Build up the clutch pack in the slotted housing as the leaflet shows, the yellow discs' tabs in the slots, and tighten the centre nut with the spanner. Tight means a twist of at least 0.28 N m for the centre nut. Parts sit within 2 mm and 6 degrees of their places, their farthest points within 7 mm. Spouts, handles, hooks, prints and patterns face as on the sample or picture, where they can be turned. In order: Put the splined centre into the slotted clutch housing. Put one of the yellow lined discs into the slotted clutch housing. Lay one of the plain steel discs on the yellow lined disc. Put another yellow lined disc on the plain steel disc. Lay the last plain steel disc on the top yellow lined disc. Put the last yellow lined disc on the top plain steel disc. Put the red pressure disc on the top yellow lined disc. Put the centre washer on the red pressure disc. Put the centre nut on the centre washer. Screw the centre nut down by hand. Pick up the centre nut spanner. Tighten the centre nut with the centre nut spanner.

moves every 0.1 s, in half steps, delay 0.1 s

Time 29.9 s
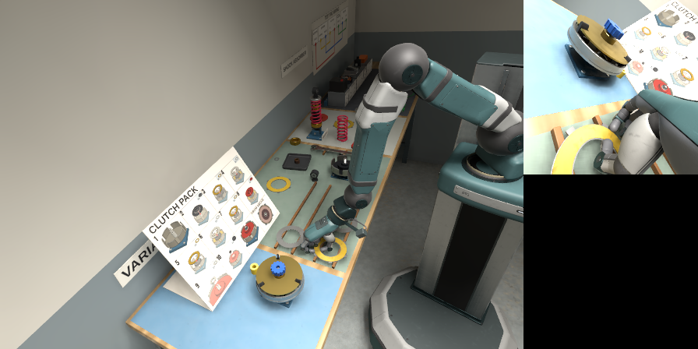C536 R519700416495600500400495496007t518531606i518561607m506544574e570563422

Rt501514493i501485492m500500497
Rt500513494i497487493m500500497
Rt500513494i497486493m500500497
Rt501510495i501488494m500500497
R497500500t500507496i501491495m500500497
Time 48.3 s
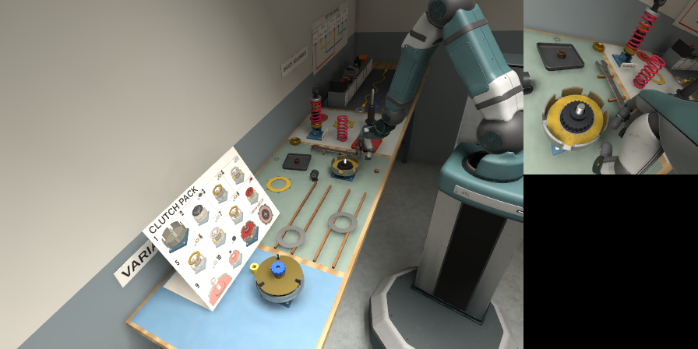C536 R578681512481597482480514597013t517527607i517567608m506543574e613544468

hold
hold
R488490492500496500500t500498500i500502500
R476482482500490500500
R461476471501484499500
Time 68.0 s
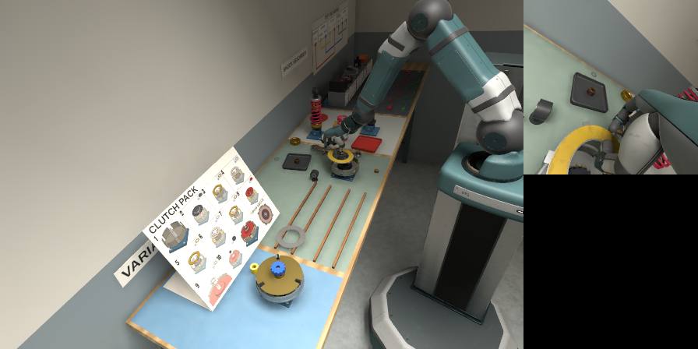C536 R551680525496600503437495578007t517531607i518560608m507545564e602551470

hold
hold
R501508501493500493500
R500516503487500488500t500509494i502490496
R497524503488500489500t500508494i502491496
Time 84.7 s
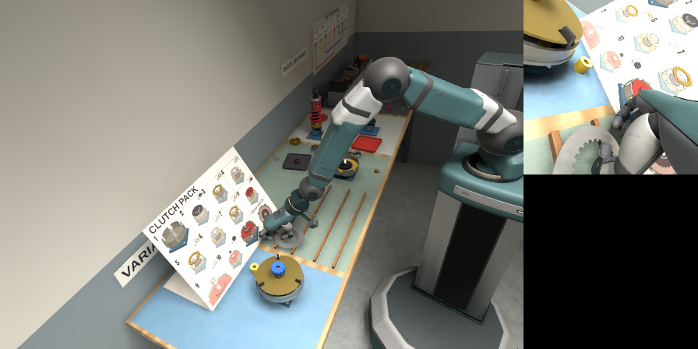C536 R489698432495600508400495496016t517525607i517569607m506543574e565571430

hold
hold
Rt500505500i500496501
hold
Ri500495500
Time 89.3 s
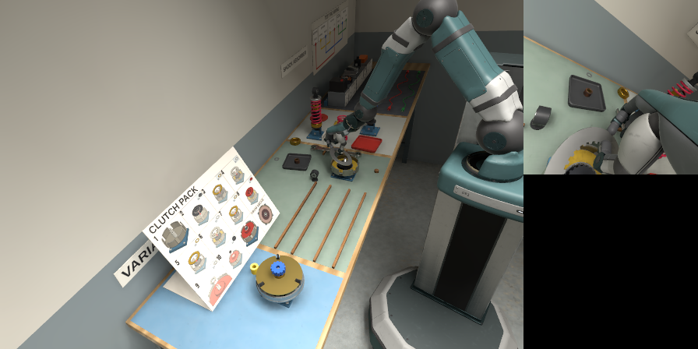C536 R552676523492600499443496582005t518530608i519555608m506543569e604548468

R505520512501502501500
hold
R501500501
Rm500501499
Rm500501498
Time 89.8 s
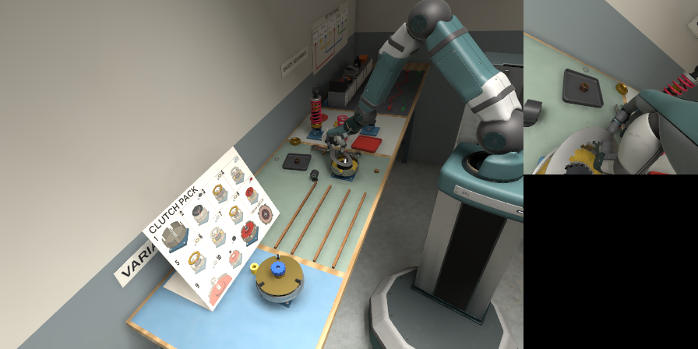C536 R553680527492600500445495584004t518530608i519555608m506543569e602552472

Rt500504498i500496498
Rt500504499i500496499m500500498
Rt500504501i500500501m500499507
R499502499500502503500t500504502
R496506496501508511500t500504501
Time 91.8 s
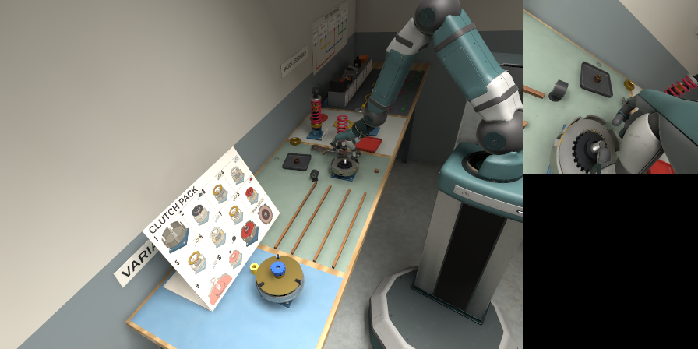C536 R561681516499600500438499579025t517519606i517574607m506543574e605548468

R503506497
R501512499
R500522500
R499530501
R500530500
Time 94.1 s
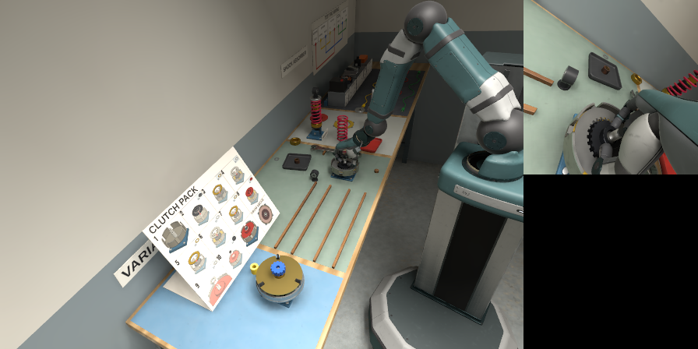C536 R562690515499600499438500579015t517525606i518565607m506545573e601554473

R504500498i501491496
Rm500500497
R506502500m500500497
Rt501504498i501495498m500499499
Rt501500500i501500500m500499500
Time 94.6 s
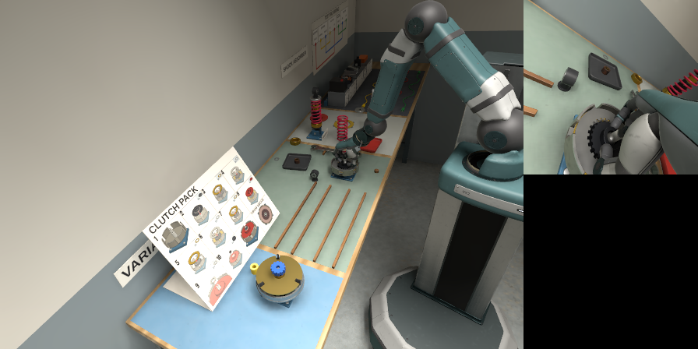C536 R561690515499600498439501579016t515525607i517565608m506547572e600554472

Rt501498500i500502500
Rt501496500i500505500m500498500
Rt500494499i499508500m500498500
R522504506m501495503
R519504503t500498499i499504500m501494503
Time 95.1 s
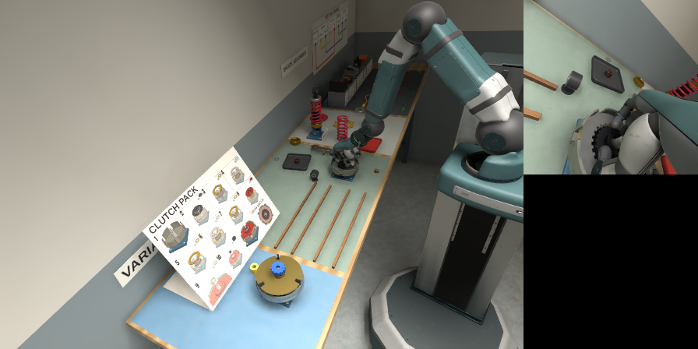C536 R560689514500600499437500578023t516521607i518570608m506550572e600554472

Rm501494502
R507502498t500501500m500495501
Rm500495500
R505496497m500495499
R503484497
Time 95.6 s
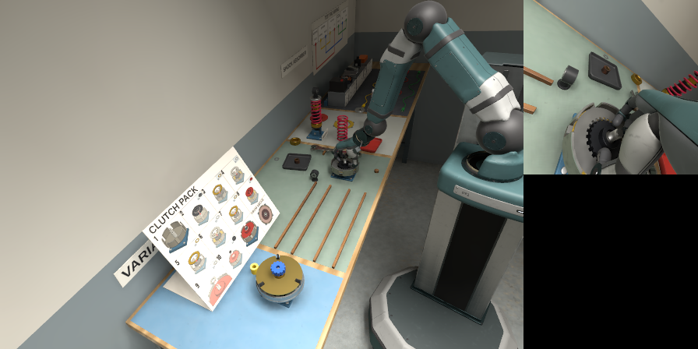C536 R562690515500600500438500578024t516520607i517573608m506543576e601554473

R500468500m500497499
R499456504500500500500m500499498
R495460517497502497500m500502499
R488476535496502496500m500504500
R483488541494502495500
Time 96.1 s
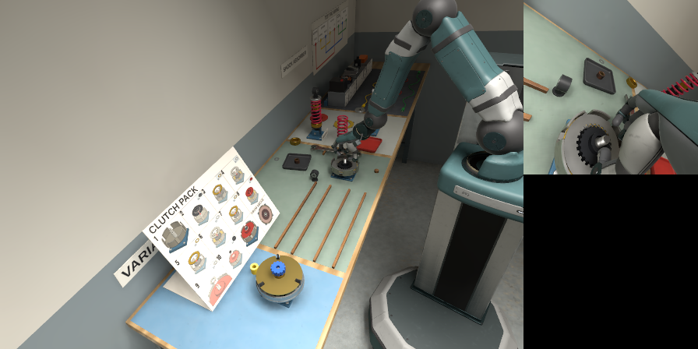C536 R562683516500600500438500578022t516520607i517573608m506540574e604549469

R484494536494502495500
R490496526
hold
hold
hold
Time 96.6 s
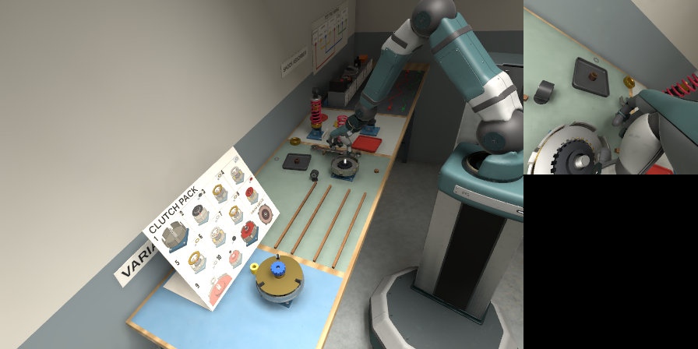C536 R559680524504600495439506579023t516520607i517573608m506543575e604550470

R502500491501494496500
R503500484502486491500
R506498476503478487500
R507498471503472484500
R507500468505470483500
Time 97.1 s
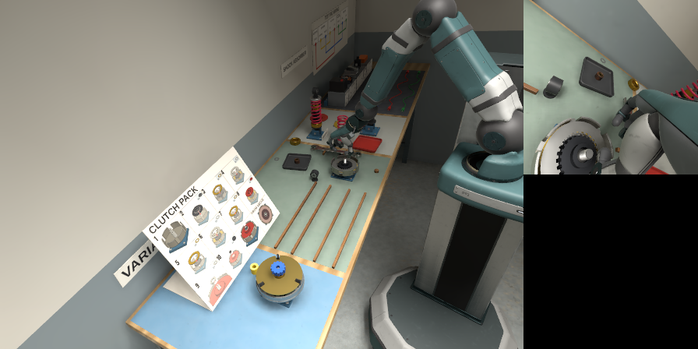C536 R560680521509600497433508573023t516520607i517573608m506543575e604549469

R507504468505470486500
R506522476502478489500
R505540486501488493500
R504542493
R505530494
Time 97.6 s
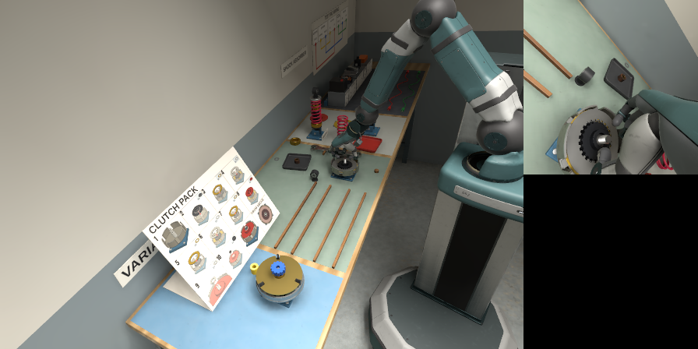C536 R562684515521598504420515558023t516520607i517573608m506543575e602550469

R508516494
R509508492
R512508492
R512508492
hold
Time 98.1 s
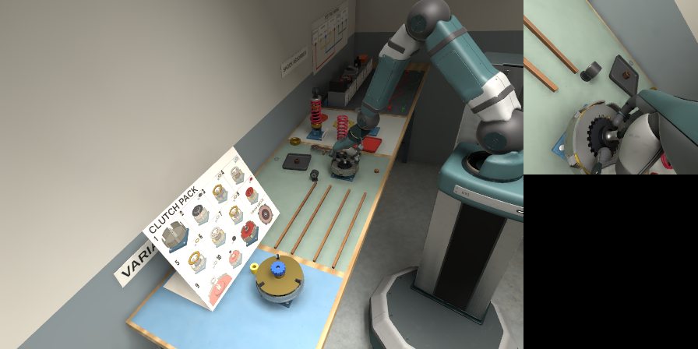C536 R563688514521598504420514558024t516520607i517573608m506544572e601551470

hold
R505508494m500499503
hold
R504508496497502500500i499500500
R506506500490510499500m500499503
R504504504484518497500
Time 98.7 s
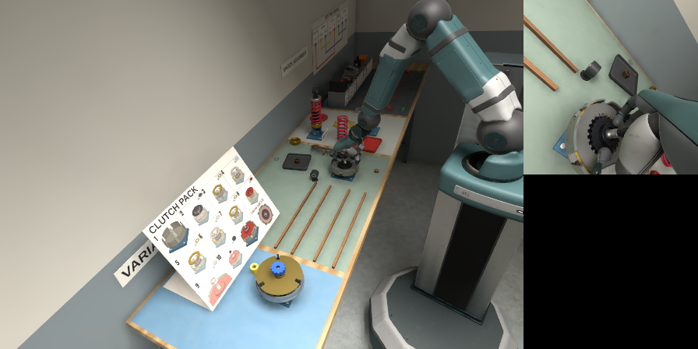C536 R563687514520598503420515559024t516520607i516574608m506543573e601551470

R503502508480524496500m499500503
R502500510480524496500m499500503
R503498505489516498500
R506498500m500501499
R507498495
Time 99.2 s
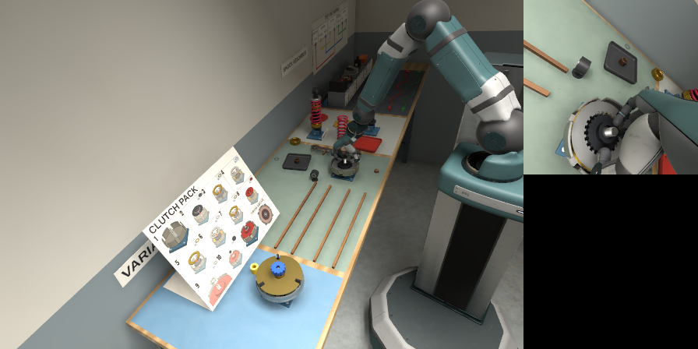C536 R564687515522597486431526568023t516520607i516574608m505543577e602552471

R507500495m501501498
R504500496i500499500
hold
R501500499
hold
Ri500497499
R497500503
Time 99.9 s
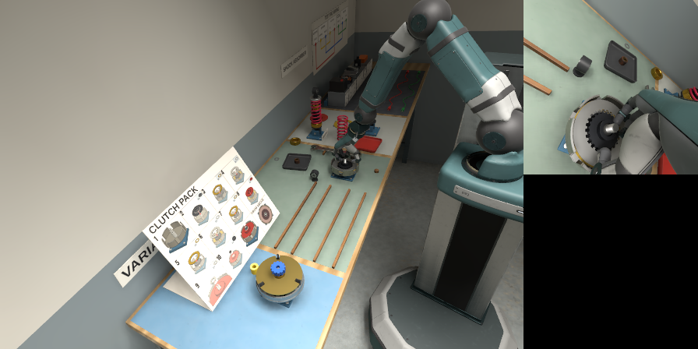C536 R565687514522597486431525568025t516520607i516575608m506544574e602552471

R493496505
R495484503
R497470503i500499500
R499452499i500501500
R496438496500498500500
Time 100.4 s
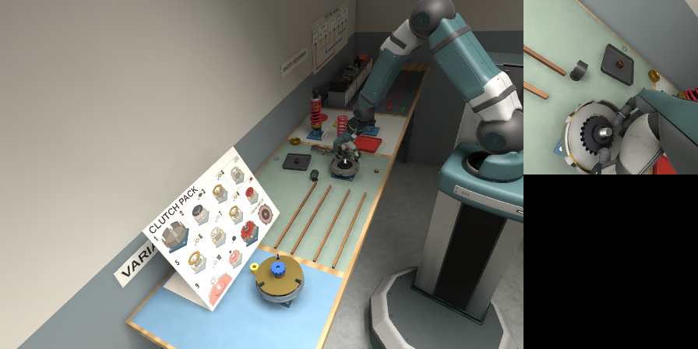C536 R564683515522597486431525568023t516520607i517572607m506544574e603550470

R491422492
R488410489499496499500
R487404488499496499500
R487406488500496500500
R488418489500496500500
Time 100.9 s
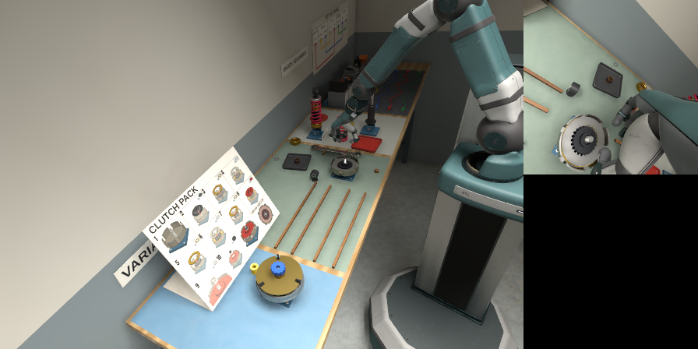C536 R562663513522597487430526566024t516520607i517574607m506544574e611540458

R490430491499496499500
R491448492
R494462495500498500500
R497480497
hold
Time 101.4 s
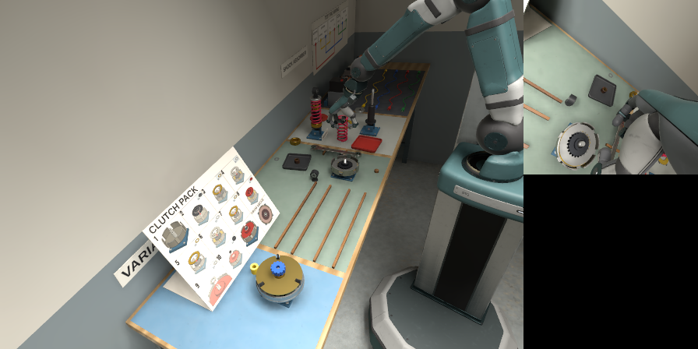C536 R560646511523597487428525564024t516520607i517574607m506544574e617534449

R497500500
hold
B500500501
B500500509
B500500525
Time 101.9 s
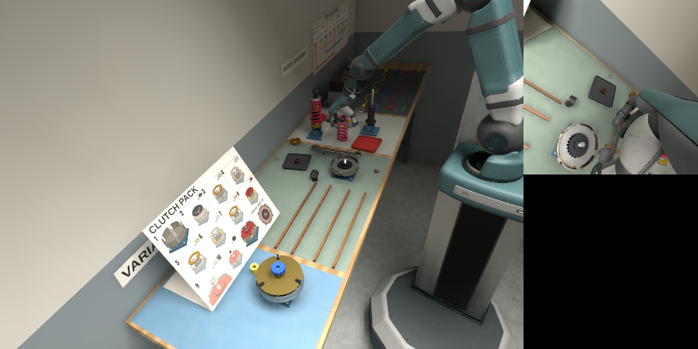C536 R559646510523597487428525564024t516520607i517574607m506544574e618534449

B500500543
R500500497 B500500557
B500500566
B500500569
B500500567
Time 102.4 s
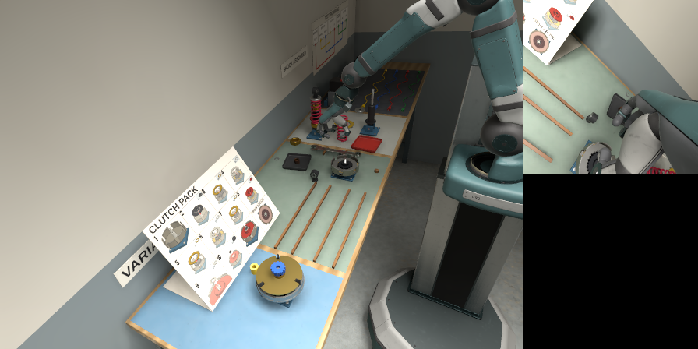C536 R547646492525597492417525550024t516520607i517574607m506544574e616534444

B500500559
B500500547
B500500531
hold
R499500503 B496500502
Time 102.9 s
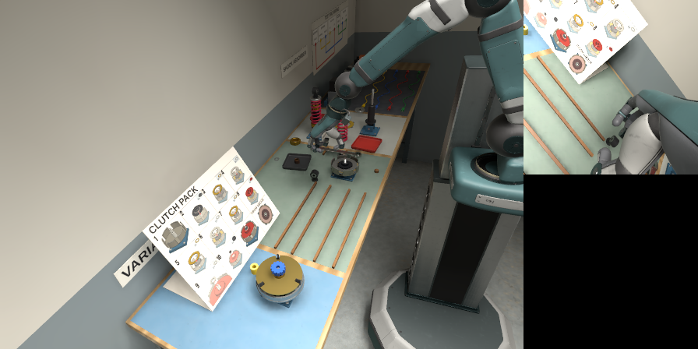C536 R539646474526597496410525535024t516520607i517574607m506544574e615534437

B490500498
R501500502 B482500499
B474500500
B467500500
B460500500
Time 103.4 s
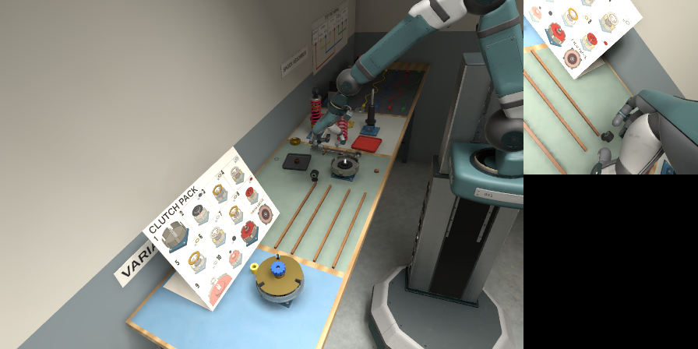C536 R542646482526597496410525535024t516520607i517574607m506544574e618534443

B454500500
B448500500
B443500500
B438500501
B434500501
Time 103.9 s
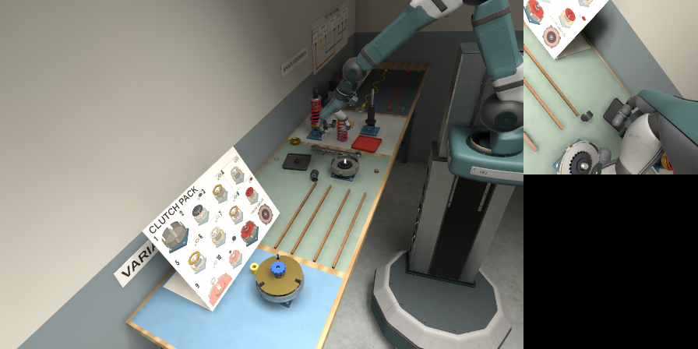C536 R552646507526597496410525535024t516520607i517574607m506544574e627534467

B431500501
B428500500
B426500500
B425500500
B425500501
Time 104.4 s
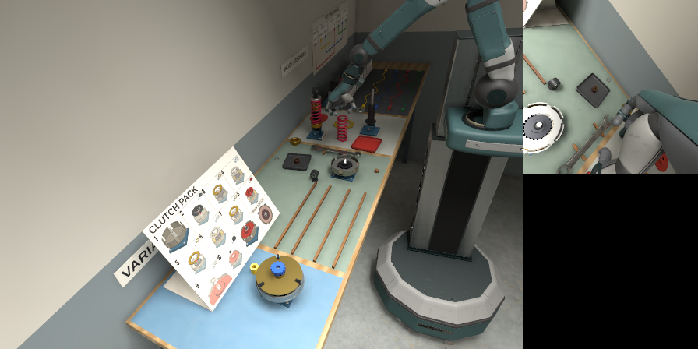C536 R566646542526597496410525535024t516520607i517574607m506544574e640534501

B426500501
B428500500
B429500500
B432500500
B436500501
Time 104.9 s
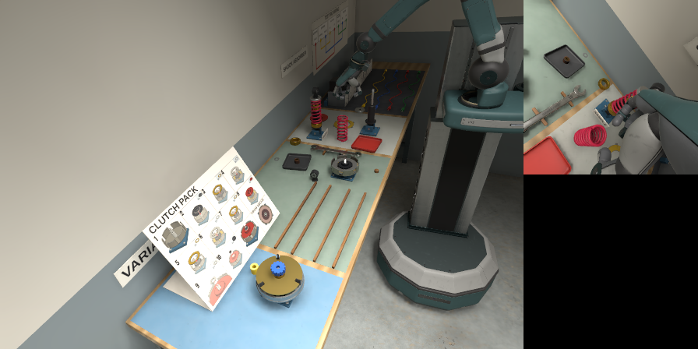C536 R578646573526597496410525535024t516520607i517574607m506544574e654534536

B441500500
B445500500
B451500500
B457500501
B464500500
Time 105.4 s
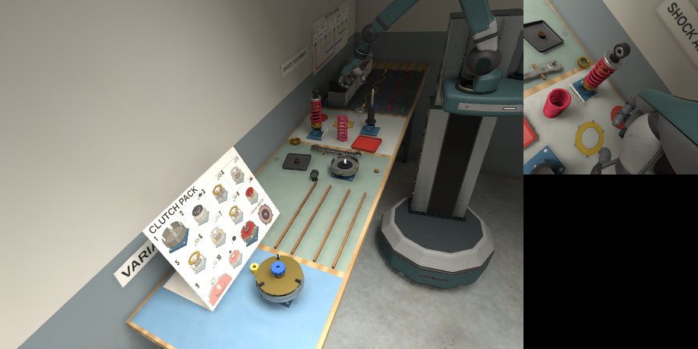C536 R590646604526597496410525534024t516520607i517574607m506544574e666534565

B471500500
B479500500
B486500500
B493500500
hold
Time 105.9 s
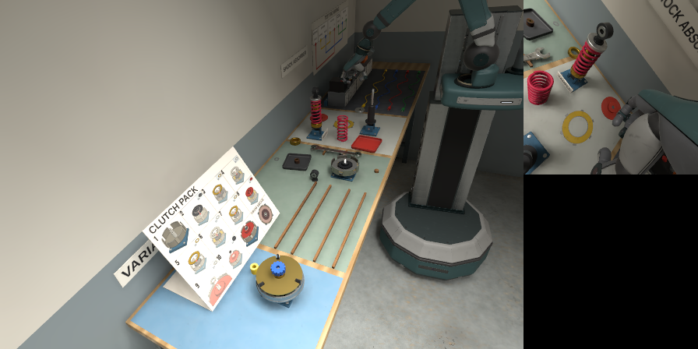C536 R594646615526597496410525534024t516520607i517574607m506544574e671534578

hold
hold
hold
R495512503t501504500i500497501
R487526505501500502500t501502499i500499500
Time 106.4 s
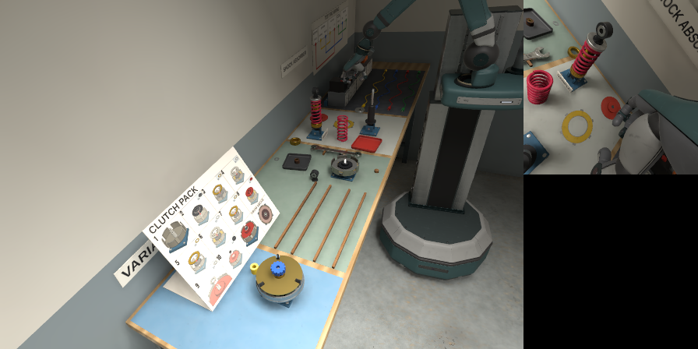C536 R595646615526597496410525534024t516520607i517574607m506544574e671534578

R479542507501502506500t501505499i501496499m500500498
R476552510503504510500t500500499i500498499m500500499
R470566511505506513500t500504499i501495499m500500498
R465578514506508520500t500499500i500499500m500500501
R461584516506508524500t500504499i500496499m500500499
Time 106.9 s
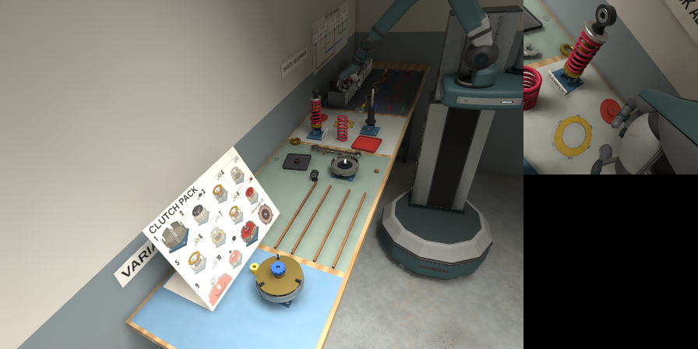C536 R588659618518598498409518538017t517524605i517569607m506544573e662539583

R461586516506508524500t500499501i500499501m500500501
R461584516506508524500t500503500i500496500m500500499
R461582516505508522500t500499501i499502501m500500501
R466574513504506516500
R473562509503502510500
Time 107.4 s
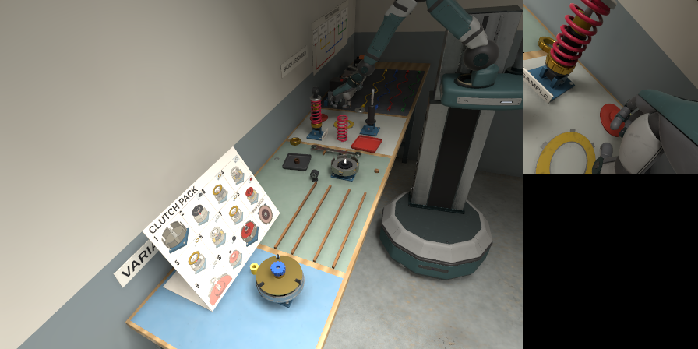C536 R577681622499600501411498545015t517526606i517567607m506544573e647552591

R482548505i500501500
R492536502
R498520501
hold
hold
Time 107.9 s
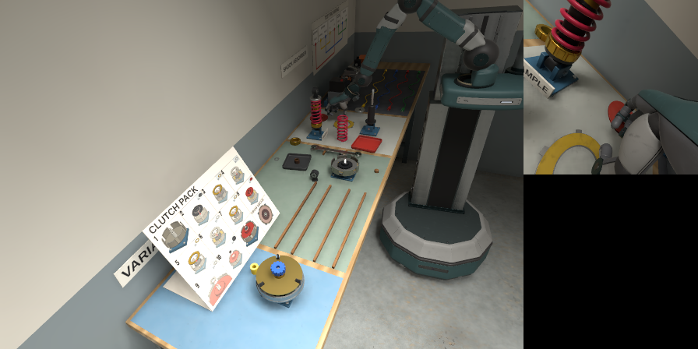C536 R574691623496600502411495545017t517525606i517569607m506544574e639561594

hold
R500506500497504504500
R500512500496508505500
R500516500493510504500
R500518500491512505500
R500528500491514505500
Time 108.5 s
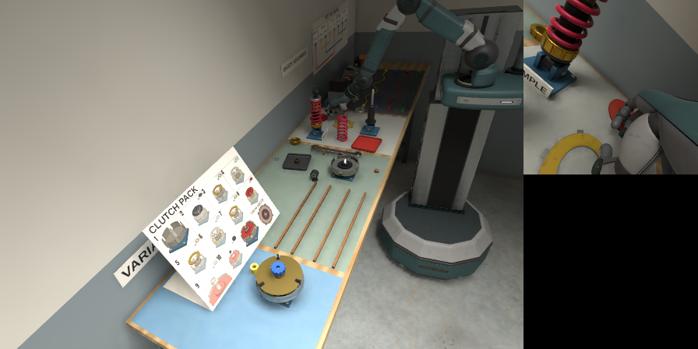C536 R573693623494600500413495549017t517525606i517569607m506544574e638563595

R498534501492512506500
R498532501496508505500
R501524502
R503516501
R500512500
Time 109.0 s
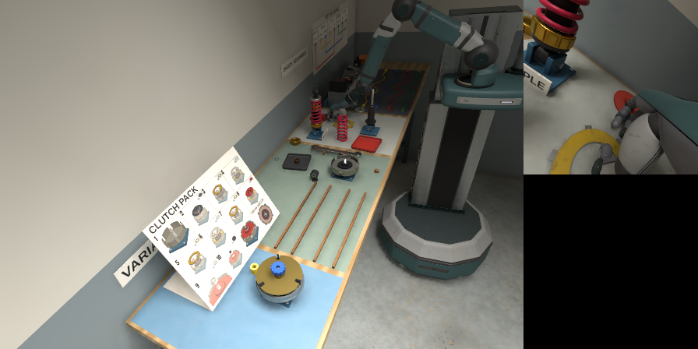C536 R573701623490599495418494557017t517525606i517569607m506544574e635569597

hold
R500506500
Rt501504501i500495501
hold
hold
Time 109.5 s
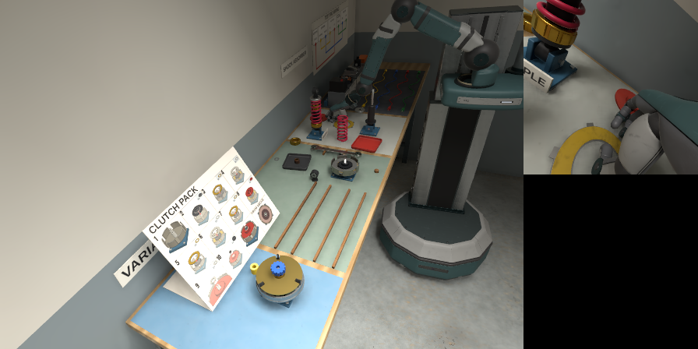C536 R573702623490599495418494557016t517525606i517568608m506544574e634570597

Rt501503501i501494500
Ri501494499
Rt501503500i501494499
Rt500503501
Rt500499500i500499499
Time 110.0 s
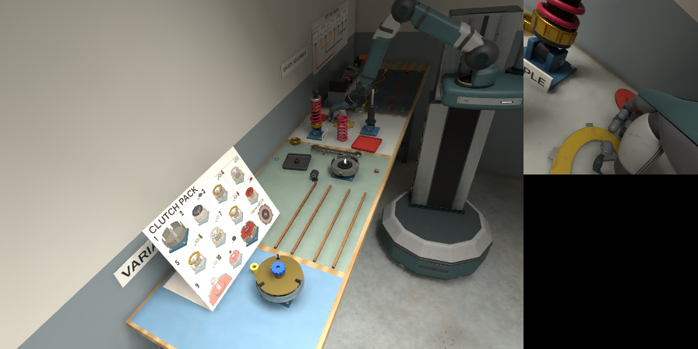C536 R573702623490599495418494557008t517529606i518560608m506544574e634570597

Rt500505498i501494497m500500499
Rt501511495i502488493m500500497
Rt502516493i503485491
Rm500500497
Rm500500497
